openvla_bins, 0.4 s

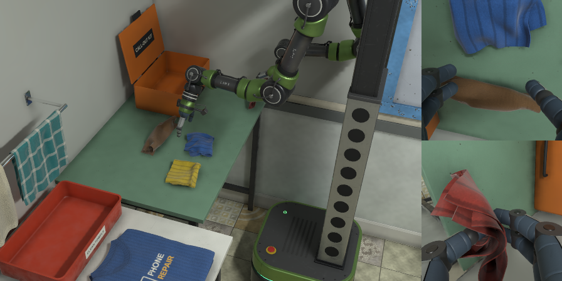R 222 -246 2476, -62 41 66, -66 -73 -17, 0, tips 0 -8 142, 12 9 145, -12 10 145. L -112 -61 2225, -16 65 75, -34 67 -66, 79, tips 0 49 145, 12 -48 146, -12 -47 147. Base. Camera 1401, 1 -80 -60

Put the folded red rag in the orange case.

117 102 115 128 152 142 0 128 128 128 128 128 128 128 128 128 128 128 128 128 128 128 161 128 128 128 128 128 128 128 128 128 128 128 128
